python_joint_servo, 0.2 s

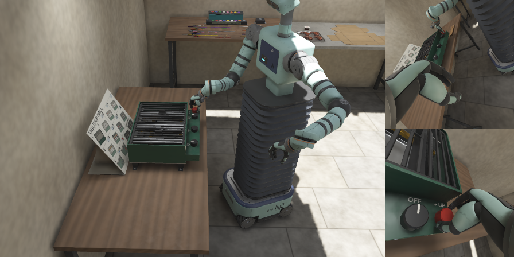R joints 28 -1 -28 88 29 -142 139, 463 -107 122, 0 1 -100, 53 -85 -1, 17, tips 15 19 104, 13 59 105, 6 38 53. L joints -1 80 7 71 151 -111 -53, 329 569 257, 0 0 -100, -34 94 0, 26, tips 13 -20 105, 18 -58 105, 4 -59 105. Torso joints 349. Base. Camera 1024 1418 1176, -27 -76 -59, -94 33 1
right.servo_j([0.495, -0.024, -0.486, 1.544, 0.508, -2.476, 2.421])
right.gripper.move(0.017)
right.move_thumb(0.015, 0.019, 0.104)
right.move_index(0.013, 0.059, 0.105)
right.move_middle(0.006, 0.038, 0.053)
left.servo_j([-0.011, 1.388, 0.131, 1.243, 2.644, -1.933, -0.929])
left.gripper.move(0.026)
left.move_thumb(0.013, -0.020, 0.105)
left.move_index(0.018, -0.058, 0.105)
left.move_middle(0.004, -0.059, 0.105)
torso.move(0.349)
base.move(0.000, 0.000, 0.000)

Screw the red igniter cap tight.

right.servo_j([0.489, -0.032, -0.489, 1.549, 0.501, -2.491, 2.424])
right.gripper.move(0.002)
right.move_thumb(0.014, 0.027, 0.102)
right.move_index(0.014, 0.050, 0.103)
left.servo_j([-0.015, 1.388, 0.134, 1.243, 2.645, -1.934, -0.931])
left.move_thumb(0.012, -0.020, 0.105)
